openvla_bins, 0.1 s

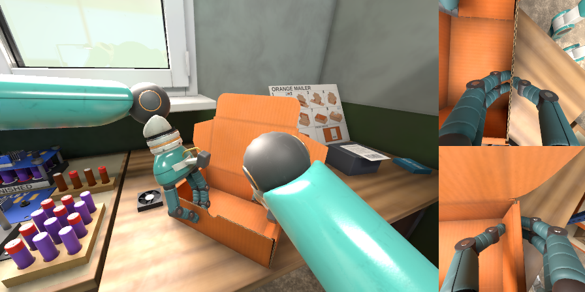R 138 144 378, 32 53 79, 86 19 -47, 17, tips 0 -17 143, 12 17 144, -12 16 145. L -49 141 350, 32 92 22, -48 36 -80, 0, tips 0 7 144, 12 -7 146, -12 -7 145. Base. Head 9 24. Camera 319, 0 -92 -40

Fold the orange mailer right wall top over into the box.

127 128 128 134 124 136 4 128 128 128 128 128 128 128 128 128 128 128 128 128 128 128 0 128 128 128 128 128 128 128 128 128 128 128 128 128 128
